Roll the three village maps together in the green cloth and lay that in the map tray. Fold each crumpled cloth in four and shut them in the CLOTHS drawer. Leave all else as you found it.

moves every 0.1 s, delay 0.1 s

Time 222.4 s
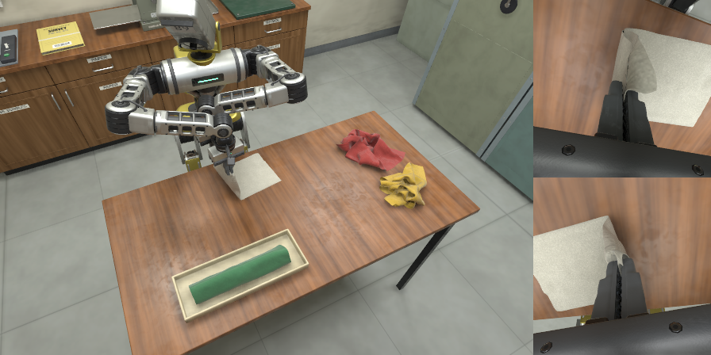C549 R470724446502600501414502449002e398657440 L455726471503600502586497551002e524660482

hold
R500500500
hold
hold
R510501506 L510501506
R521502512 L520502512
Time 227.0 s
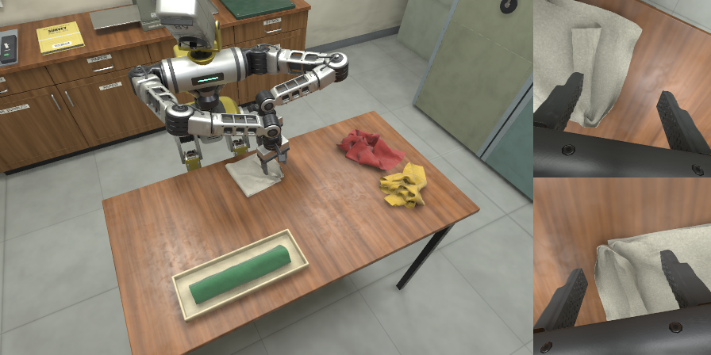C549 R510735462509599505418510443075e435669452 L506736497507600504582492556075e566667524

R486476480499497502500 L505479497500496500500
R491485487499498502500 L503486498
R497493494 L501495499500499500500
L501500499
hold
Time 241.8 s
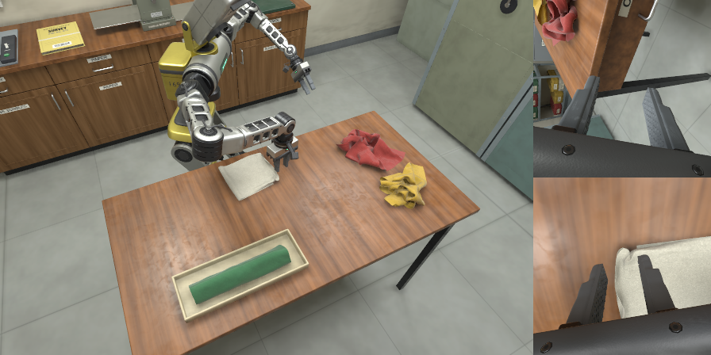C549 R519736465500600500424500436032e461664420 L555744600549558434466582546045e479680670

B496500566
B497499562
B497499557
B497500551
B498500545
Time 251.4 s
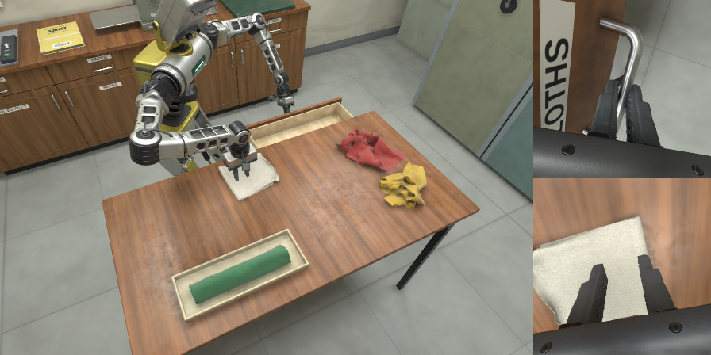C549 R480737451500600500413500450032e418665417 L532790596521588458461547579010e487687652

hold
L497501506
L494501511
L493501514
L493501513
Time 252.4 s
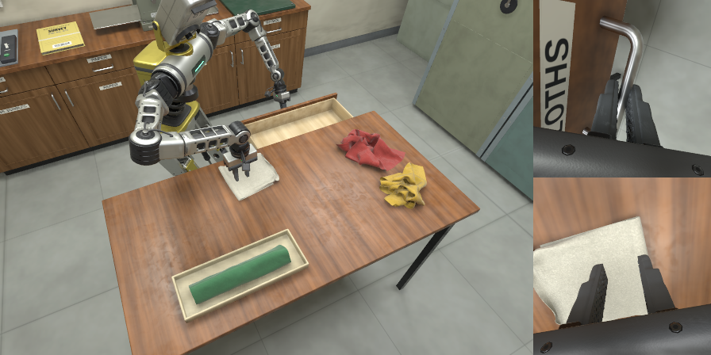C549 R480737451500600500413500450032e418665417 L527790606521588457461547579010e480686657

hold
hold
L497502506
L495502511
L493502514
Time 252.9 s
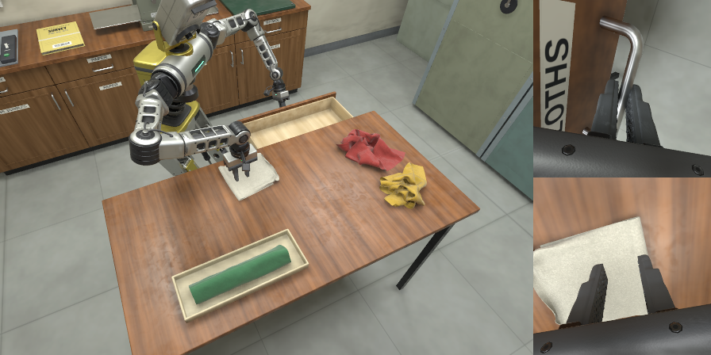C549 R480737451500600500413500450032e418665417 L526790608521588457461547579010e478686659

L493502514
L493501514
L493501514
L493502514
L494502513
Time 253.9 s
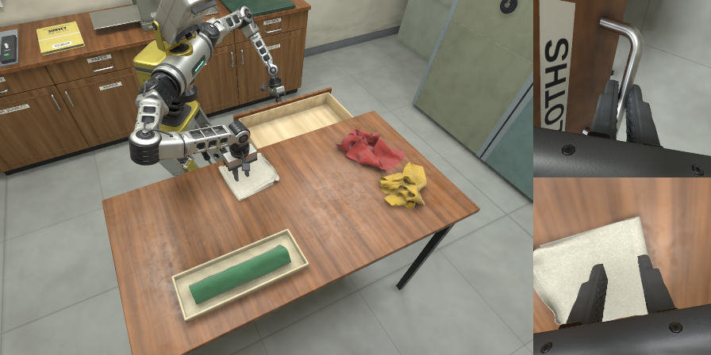C549 R480737451500600500413500450032e418665417 L522790618521588457462548579012e472685663

L500492504
L498485508
L497481509
L498478508500500499500
L500477504501502499500
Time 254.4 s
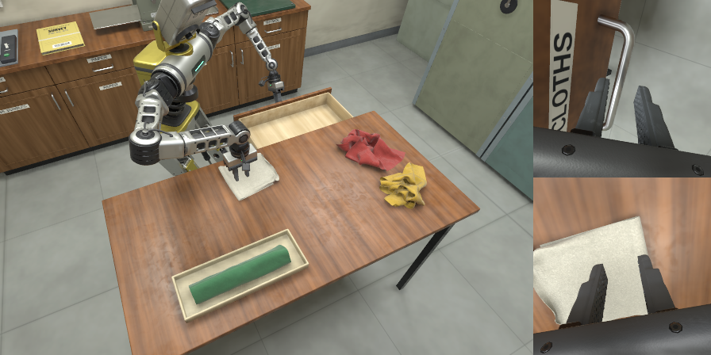C549 R480737451500600500413500450032e418665417 L519784621520588458462547580027e467681665

L502477500501504499503
L504476497502506499500
L505475495503509499500
L506475494504512499500
L505476494504514499500
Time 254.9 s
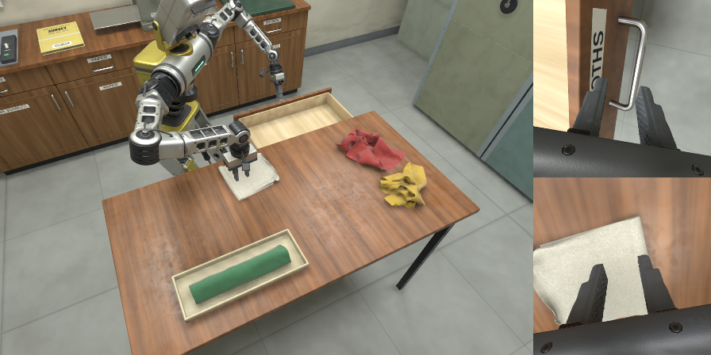C549 R480737451500600500413500450032e418665417 L521771621517590459473544586030e461677668

L505477494505515499500
L505479493505515498500
L506481492505514498500
L505484492505514499500
L503486491505514499500
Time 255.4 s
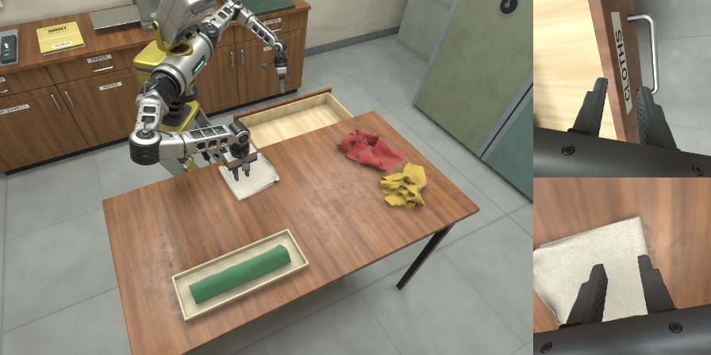C549 R480737451500600500413500450032e418665417 L524759617509593465499535594030e461676668

L502487490504513498500
L501488489505514498500
L500488487505515499500
L498489485505515499500
L498489484506516498500
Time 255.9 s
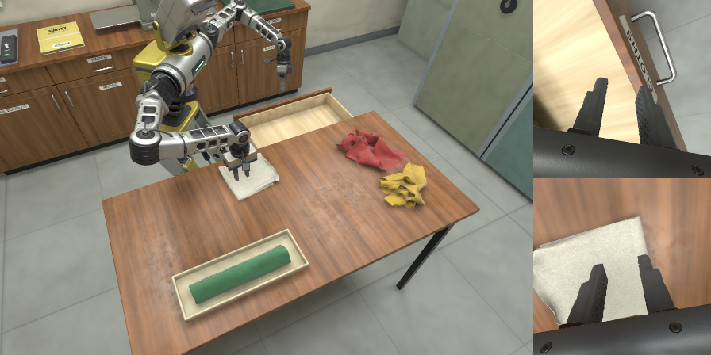C549 R480737451500600500413500450032e418665417 L524752611503596472525526593030e466677666

L497490482506516498500
L496490482505516498500
L494491482505516499500
L494491481506516499500e518499492
L495491481506516498500e518497490
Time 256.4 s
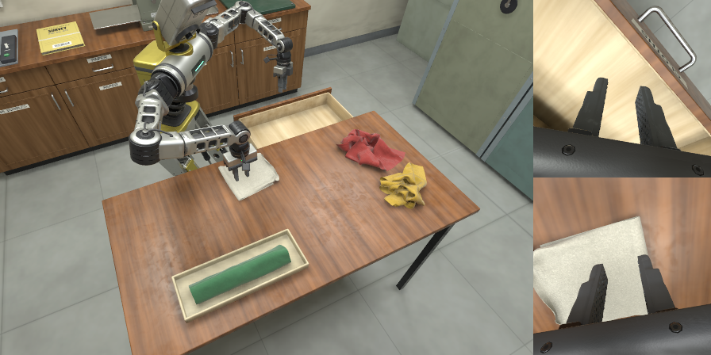C549 R480737451500600500413500450032e418665417 L522746601499598482554515583030e473678663

L495491481505516498500
L494493482505515499500
L494493482505514499500
L494493483505513499500
L495494484504512499500
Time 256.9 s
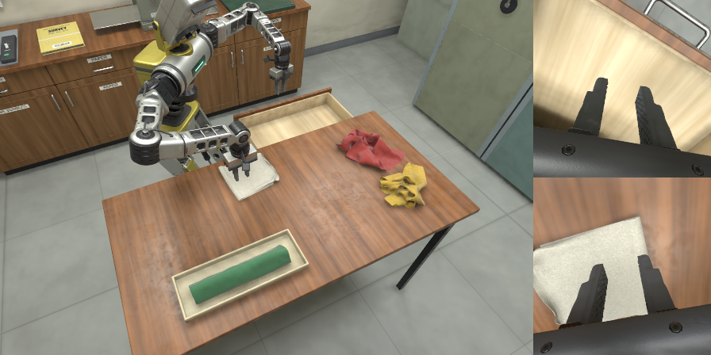C549 R480737451500600500413500450032e418665417 L519742591498600493576506565030e482678657

L496495486503511499500
L496495488503509499500
L497496490503508499500
L499497493502506499500
L499498496
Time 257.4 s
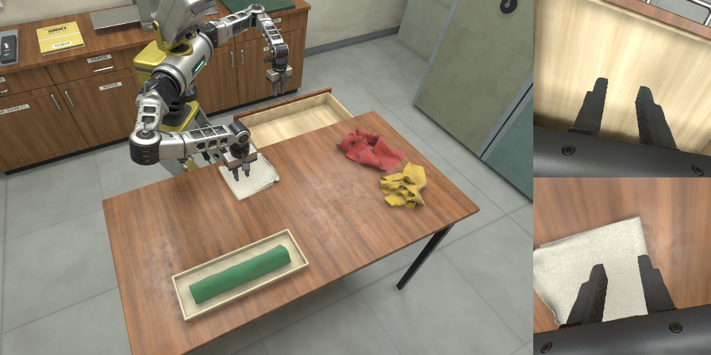C549 R480737451500600500413500450032e418665417 L517739584500600500587500550030e489677651

L499499499500501500500
L500500500
hold
L499500498500500500503
L495501491
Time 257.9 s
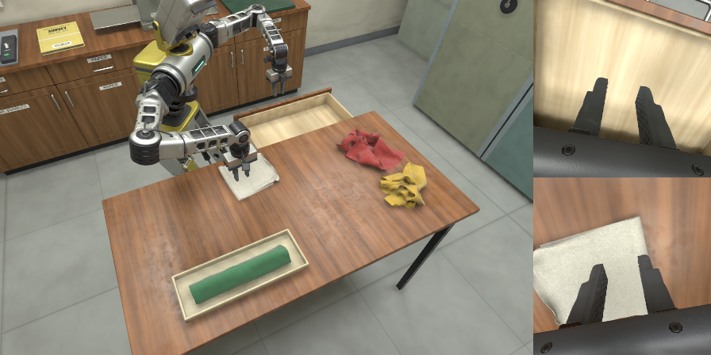C549 R480737451500600500413500450032e418665417 L516739583500600500587500549030e490677650

L491501483
L488501476499500500500
L485501473e516499481
L483501470499499499500
L483500468
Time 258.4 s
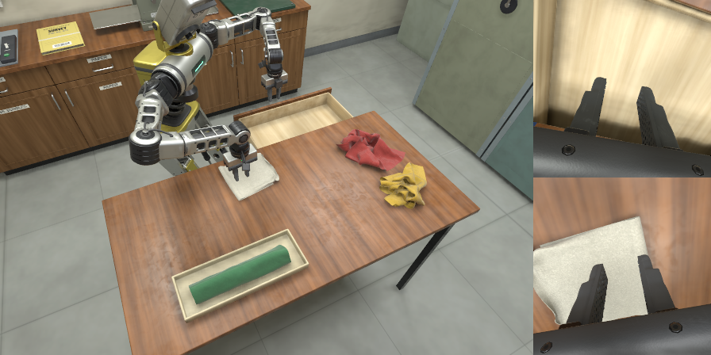C549 R480737451500600500413500450032e418665417 L510739572501600499587500549033e496678644

L482500465499500500500
L481501463499500500500
L480501462
L479501462499500500500
L479501461498500500500
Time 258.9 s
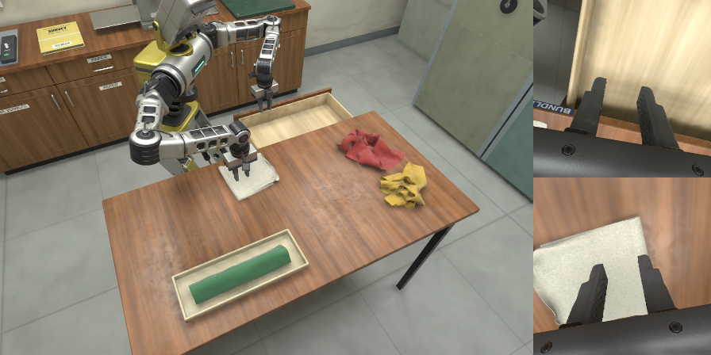C549 R480737451500600500413500450032e418665417 L500740552502600498587500549033e507679626

L479501460498499499503e512501455
L480501460
L480501460
L480502461499500500500
L480502462
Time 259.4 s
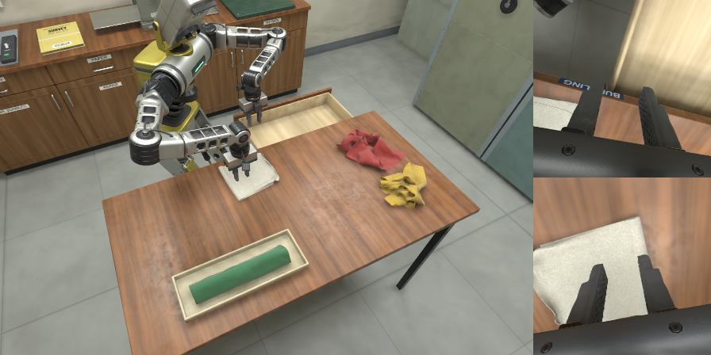C549 R480737451500600500413500450032e418665417 L488740530503600497587499550036e513681601

L481502464499500500500
R500501500 L482502466
R500505501 L483504466
R500509501 L483505464
R500513501 L482507462
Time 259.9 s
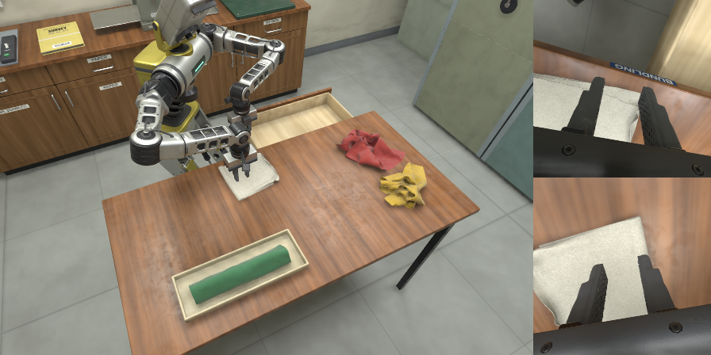C549 R480738451500600500413500450032e419665417 L478742510503600496586500550036e511683578

R499516502500500500503 L481509461
R500517502 L481512461
R500517502 L482513463
R500518502 L485513468
R499518501 L487513473
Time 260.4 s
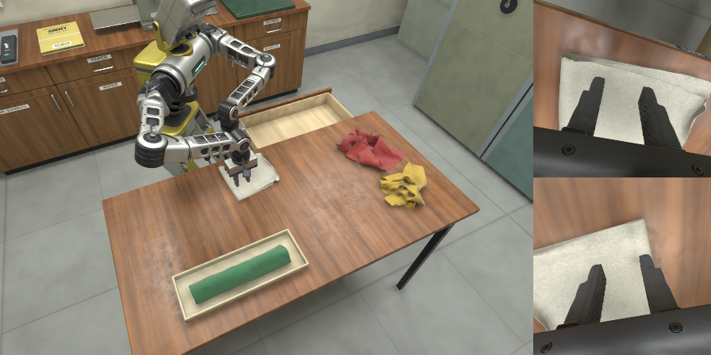C549 R480747452500600500413500450035e421667417 L468748489503600496586500550036e501686556

R500517501500499500500 L491514480
R500515501e503510500 L494514487
R500515501 L497513494
R500514500 L499513498
R500512500 L501512500
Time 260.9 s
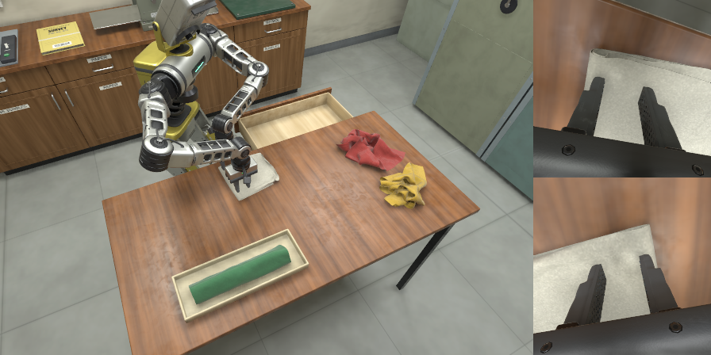C549 R480756453500600500414500449035e424672418 L464756481503600496586500550036e493690548

R500510500 L500511500
R500509500 L500509500
R500507500 L500507500
R500505500 L500504500
L500503500
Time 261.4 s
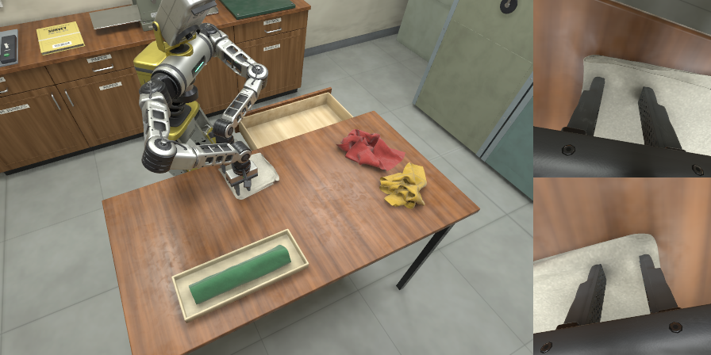C549 R480760453500600500414500449035e425674418 L464760481503600495586500550035e492693548

R499504499 L500504500
hold
hold
R500503499500500500495 L500503501500500500494
R500503499501500500490 L500502501500500500490
R500503500
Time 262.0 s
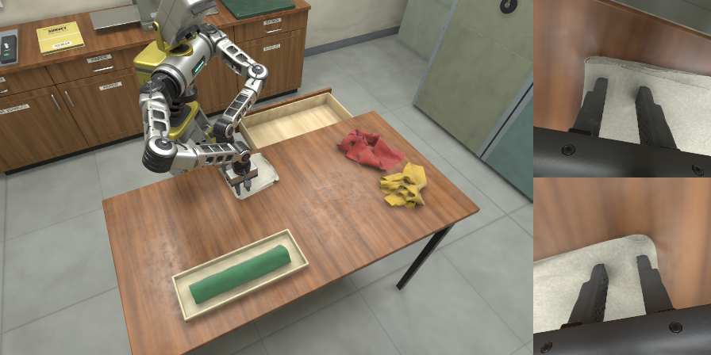C549 R480761453500600499414499449025e426674418 L464761481502600495587501550026e493693548

R499503500500501500497 L500502500501500500497
hold
hold
hold
R500503500501500500495 L501501500500500500495
hold
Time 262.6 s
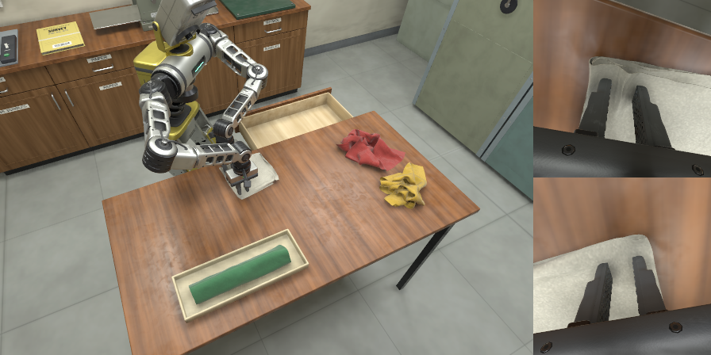C549 R480761453500600499413499450023e426674418 L464761481502600495587500550023e492693548

hold
hold
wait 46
R499502499500500500494 L500502501500500500493
hold
hold
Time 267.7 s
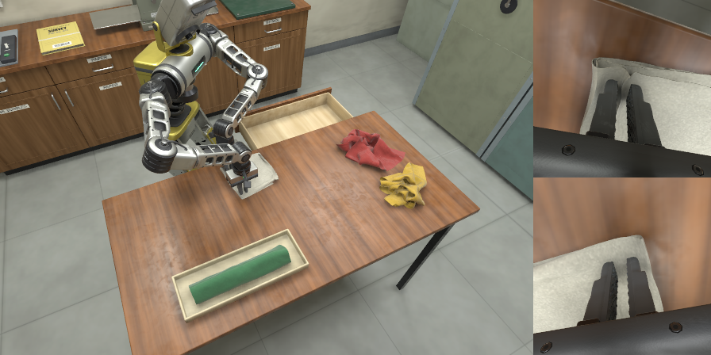C549 R480761453500600500414500450012e425674418 L464761481502600495587500550012e493693548

R499502500500500500500
R499502500500500500496 L500501500500500500496
hold
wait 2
R500502500500500500495 L501502500501500500495
hold
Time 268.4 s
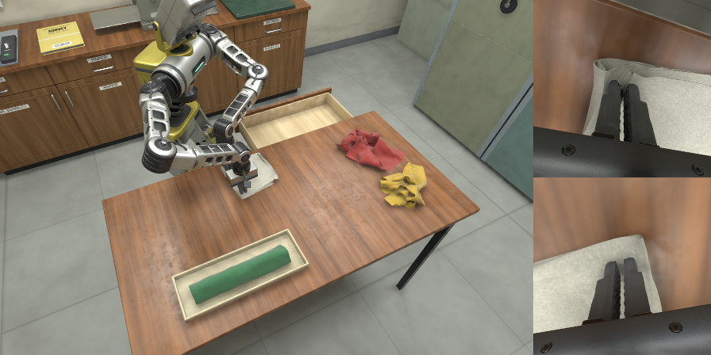C549 R480761453500600500414500450006e425674418 L464761481502600495587500550005e493693548

hold
hold
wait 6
L502501501500499500510
L504501502500499500514
L505502503
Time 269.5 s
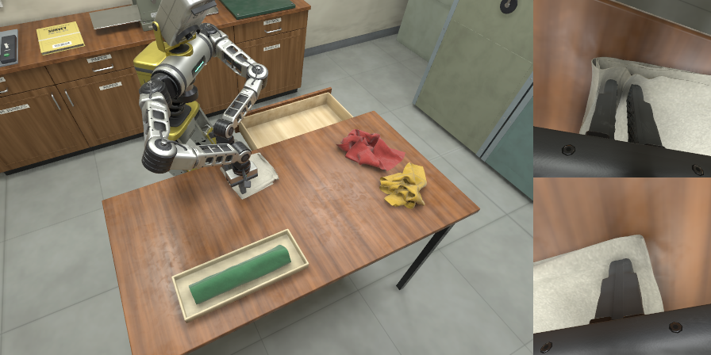C549 R480761453501600500414500450000e425674418 L465761481502600496586500550016e493693548

L505502503500500500508
L505501503
R499500499500500501507 L505500503
R499494499 L503493502
R500487500500500500510 L501485501
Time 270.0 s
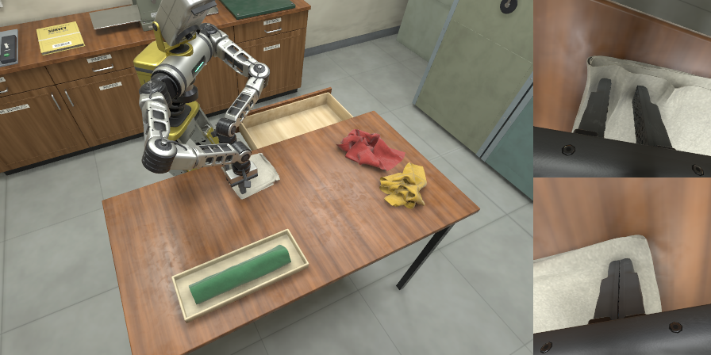C549 R480761453500600500414500450004e425674418 L467760482502600495586500550024e494693550

R500483500 L500480500
R500484500 L501481500500500500504
R500491500 L501484501
R500497500 L502488503499499500506
L504490505498497501500
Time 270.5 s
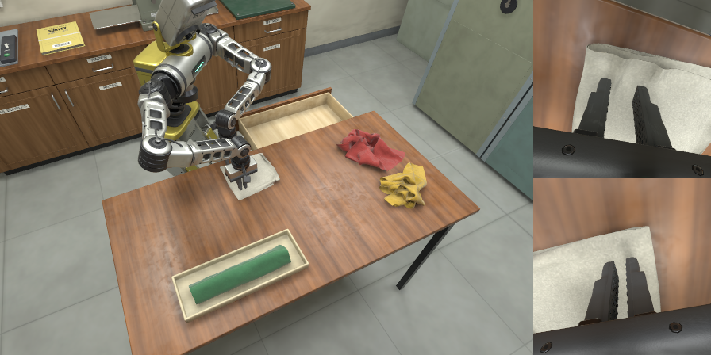C549 R480754453500600500414500450010e423672417 L467751483502600495586500550024e496688550

L506491507498495502505
L508491510497494503500
L510491512496493503500
L511492514496492504500
L513492516495491504504
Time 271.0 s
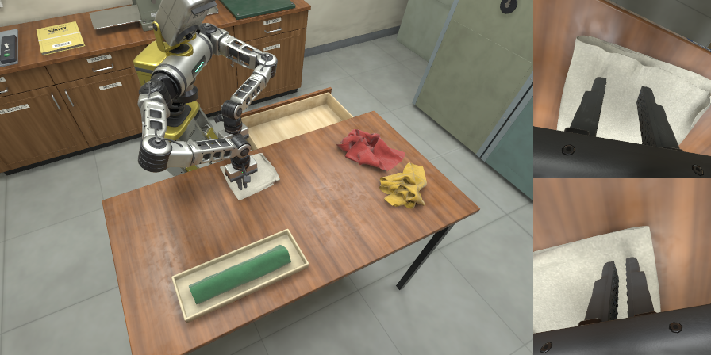C549 R480754453500600500414500449010e423672417 L471746488499599489580507559033e502687558

L514492518494489505500
L516492519494488505500
L517492521494488505500
L517493522493488506504e510507542
L518493523493487506500e507509544
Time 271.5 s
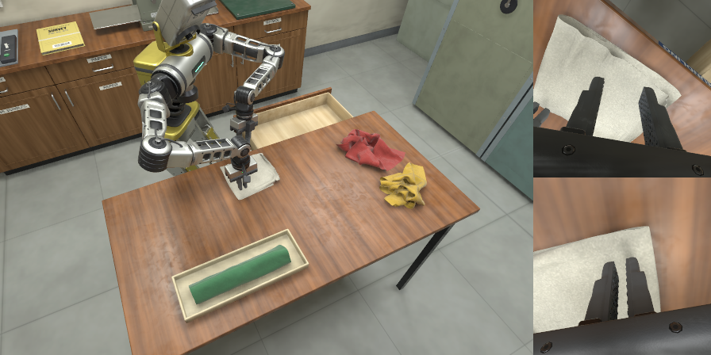C549 R480754453500600500414500449010e423672417 L480741499493597476564522573041e510687576

L520493523493486506500
L521493523492486506500
L521494524492486506504
L521494525492486506500
R500500501500500500510 L521493525492485507500
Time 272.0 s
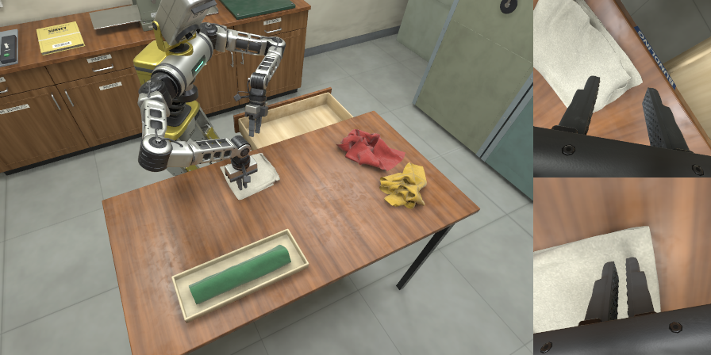C549 R480754453500600500414500449010e423671418 L491737512491591460539540583045e511691602

R501499504 L521494525492485507500
R503497508500500500513 L521495525493486506505
R504496511 L521494524493486506500
R504495513500501500510 L521494523492486506500
R504494515 L521495523492487506500
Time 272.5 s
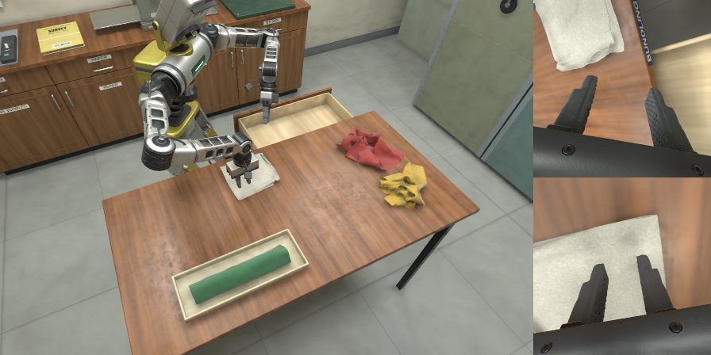C549 R481752457500600500414500450041e425671418 L503733526494583444510556582050e505693626

R504494516500500500510 L520495522493487506504
R505494516 L519496521494488505500
R505494516500500500510 L517496520494489505500
R504495516500501500500 L516496519494489504500
R504495516500501500510e514494506 L515496517495490504504
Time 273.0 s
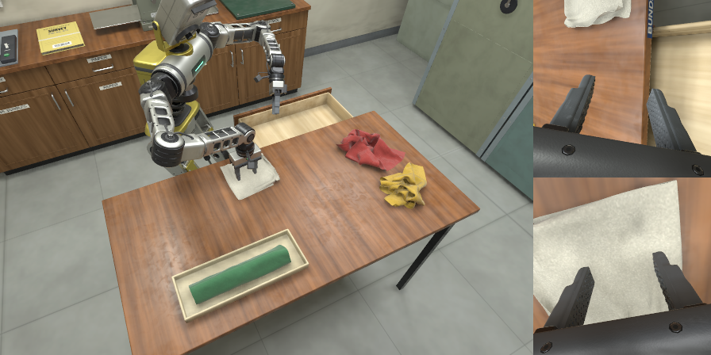C549 R483749465500600500413500450061e432670420 L513731537500574433485566574054e495692643

R504495514 L513496514495492504500
R504495512501500500510 L512497513496493503500
R503497510 L510498511497494502500
R502498508500500500500 L508498508497495502500
R501499504 L504499504
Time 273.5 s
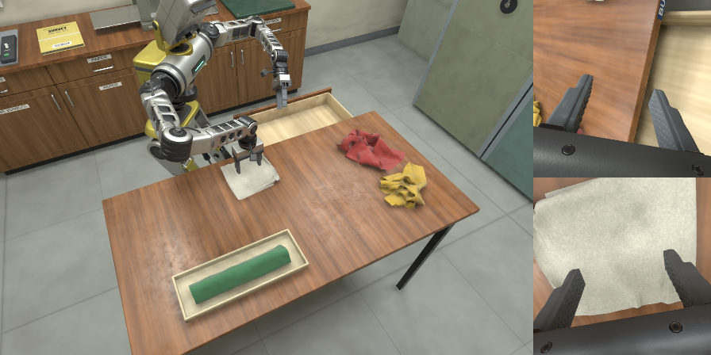C549 R485747472500600500413500451080e438668423 L520729545506569428471570565058e488690650

L501500502500499500503
L500500500
L500500500500500500500
hold
hold
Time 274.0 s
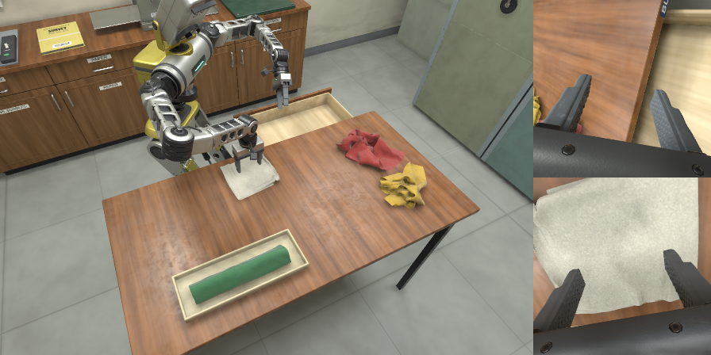C549 R485747473500600500413500451080e439668423 L520729546506568427470571564061e487690651

R499507501
R499514502
R498518503
R498520503
R498519503
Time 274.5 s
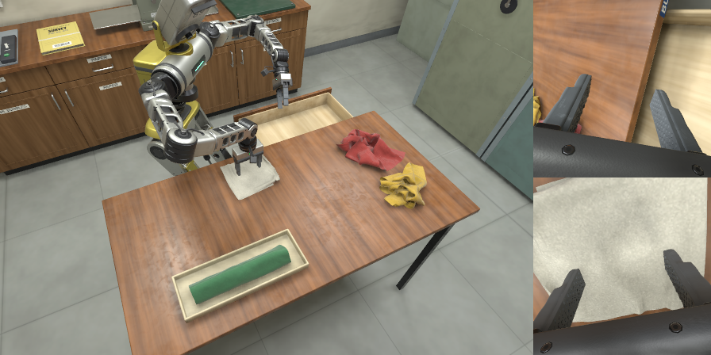C549 R485753474500600500413500451080e440670424 L520729546506568427470571564061e487690651

R499516502
R500512501
R500510500
R500507500
R500505501
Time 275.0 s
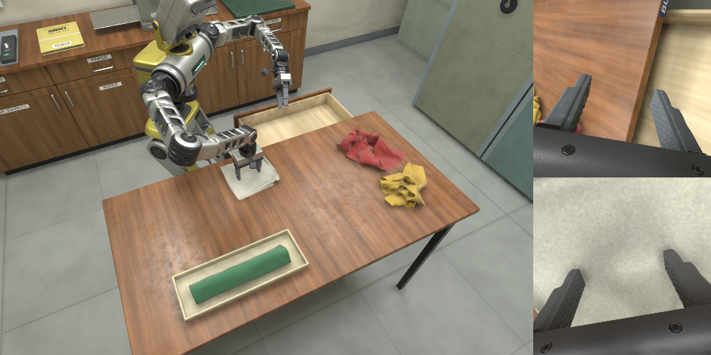C549 R484760475500600500413500451080e442674425 L520729546506568427470571564061e487690651

R503503502500497500500e505497503
R506502503500493500500
R508502505500490500500
R509502506500489500500
R510502506500488501500
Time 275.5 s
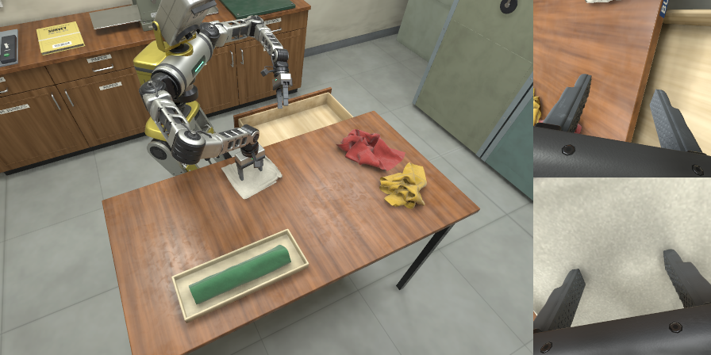C549 R487761476501600500419501442080e445674426 L520729546506568427470571564061e487690651

R511502507500487501500
R511502508500486500500
R511502509500485500500
R512502510500484500500
R512502510500483501500
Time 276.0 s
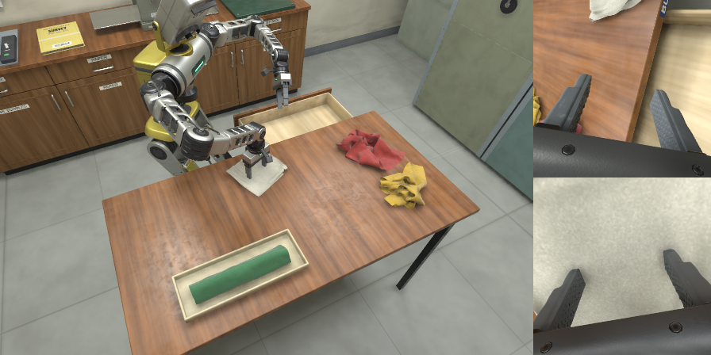C549 R493761480500600500436500423080e451674430 L520729546506568427470571564061e487690651

R512502511500483501500
R513502512500483500500
R513502512500482500500
R512502512500482500500
R512502513500482500500
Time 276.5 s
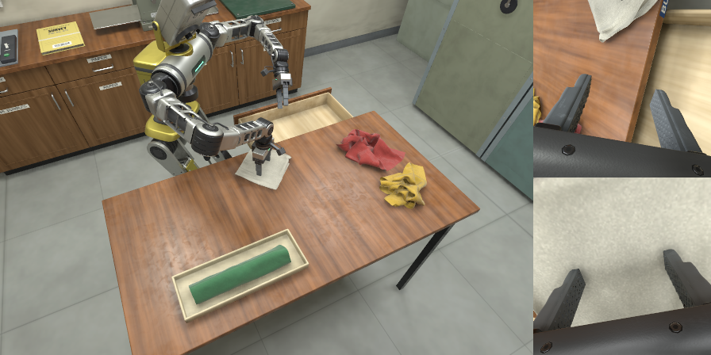C549 R500761487500600500464500407080e458675436 L520729546506568427470571564061e487690651

R512502514500482500500e513499514
R512502514500482500500
R512502514499482500500
R511502514500483500500
R510502514500484500500
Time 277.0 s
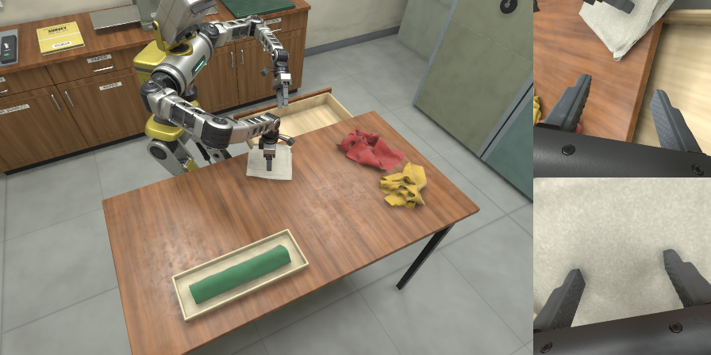C549 R507761494500600500497500400080e464675443 L520729546506568427470571564061e487690651

R510502514500484500500
R509502514500484500500
R509502513500485500500
R508502513500486500500
R507502512500488500500
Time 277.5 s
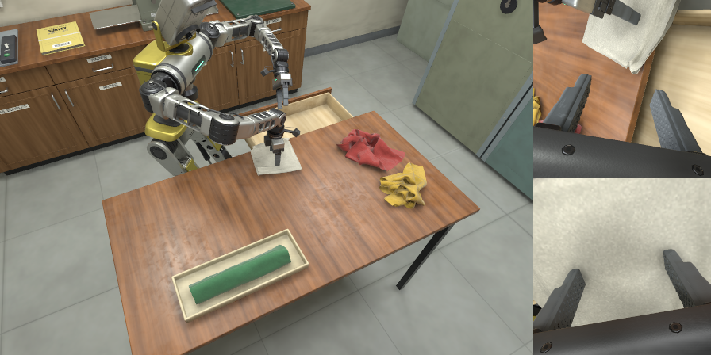C549 R512761501500600500525500403080e469677449 L520729546506568427470571564061e487690651

R506502511500489500500
R506502510500490500500
R505502509500491500500
hold
R500502502500498500500
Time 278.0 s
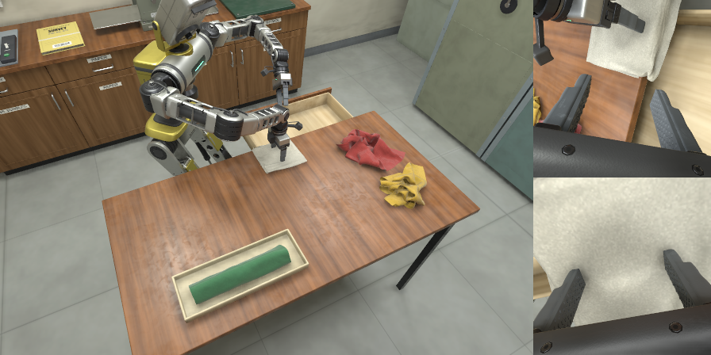C549 R515761506500600500543500410080e472678455 L520729546506568427470571564061e487690651

hold
hold
hold
hold
hold
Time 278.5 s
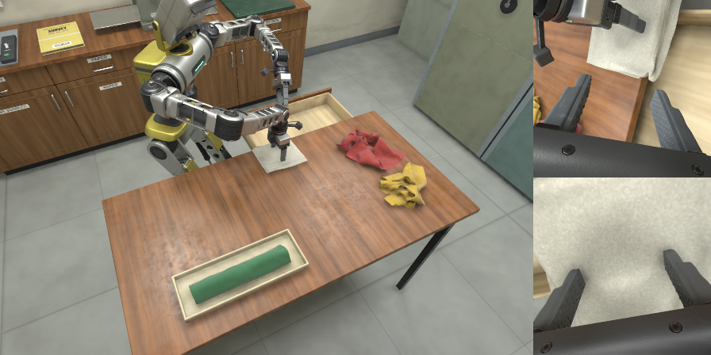C549 R515761506500600500543500410080e472678455 L520729546506568427470571564061e487690651

hold
hold
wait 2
R500493500 L503500499
R500484500 L506500498
R501479500 L508500497
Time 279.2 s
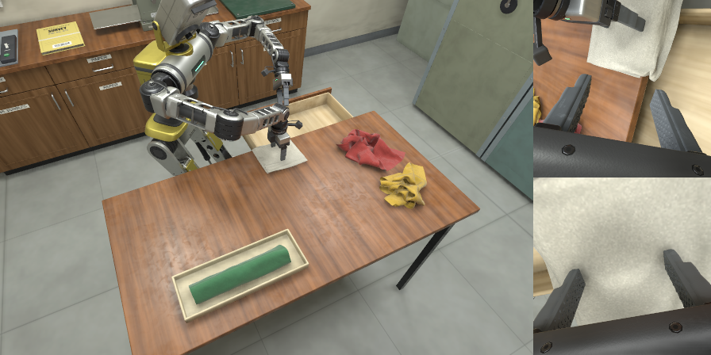C549 R515759506500600500543500410080e472677455 L521729545506568427470571564061e487690651

R500482500 L508500498
R500488501499500499500 L508500498
R499494502498499498497 L508501499
R499497504496498496500 L508503500499500499500
R500498505495498494500 L509505500498499499503
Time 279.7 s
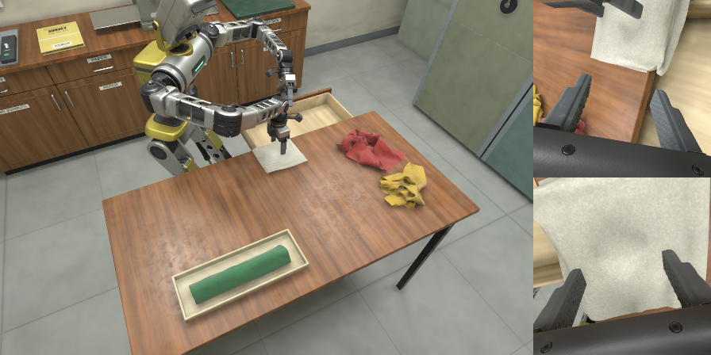C549 R515752507503600498544497410077e472673454 L526729544506568427470571564061e489691649

R499498507494498493500 L509505500498499499500
R499498508492498491500 L509506499498500499500
R499497510491497489500e507486518 L509507499498500498500
R499497511490497489497e507488519 L510508500497499498500
R499497511490497488500e508492523 L509509501497499498500
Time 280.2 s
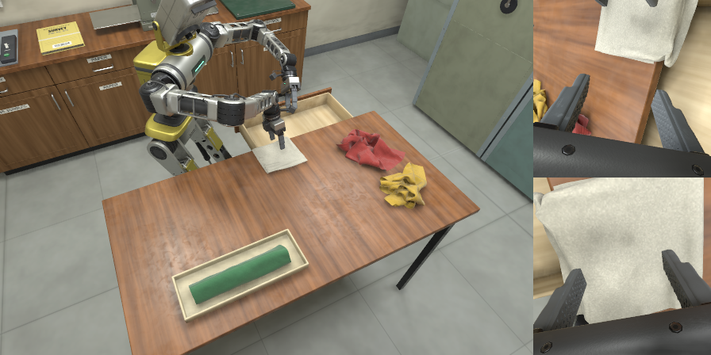C549 R515750511520597484546477414077e474667460 L531733544509565424471574561064e490693648

R499497512489496487500 L509509501497499498500
R498497513489495487500 L509509500497499498500
R498497513488496486500 L510509500497499498503
R498497513488496486500 L509509500497499498500
R498496514489496486500 L508509500497499497500
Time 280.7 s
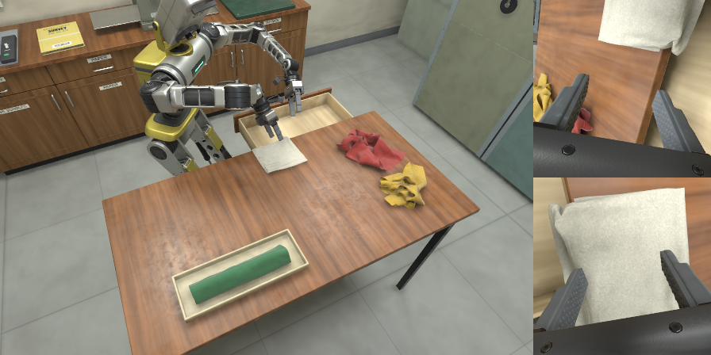C549 R514749518545583467543448426074e479664475 L536738544512560421473579555067e489696647

R498496513489496487500e504506531 L507509500497500498500
R498497513489496488497e504515526 L508509501497499498500e500503499
R498497513490497488500e503520522 L508508501497499498500
R498496512491497488500e502519519 L506507501498499498500
R498496510491497490500e500513521 L505507500498500498503
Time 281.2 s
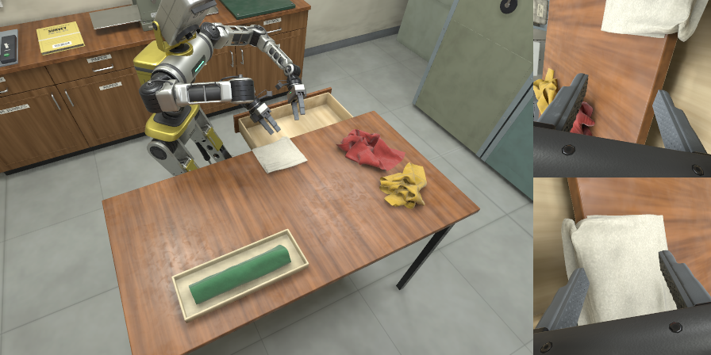C549 R512747526565562456532425442071e481669490 L540742544516555418476583551067e489699646

R498497509492497492500e499508520 L505506500498500499500
R499498507494498493500e499509515 L504506500498499500500
R499498505496498494500e499507511 L504502500499499499500
R498500503e500506505 L501502500500500499500
hold
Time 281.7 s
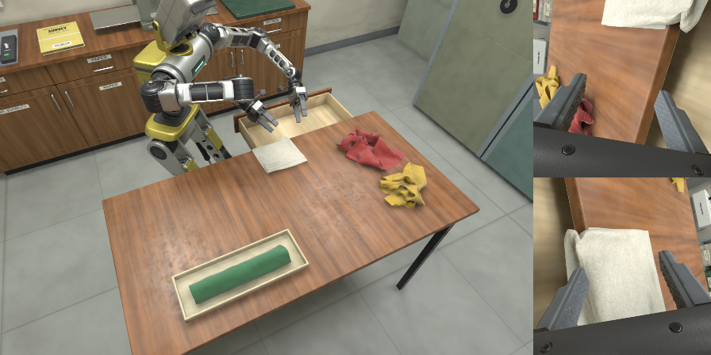C549 R512745530575547453523415452071e481675499 L542745544517552416477585548070e488702645

L500500500
hold
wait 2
B496500500
B484500500
B469500500
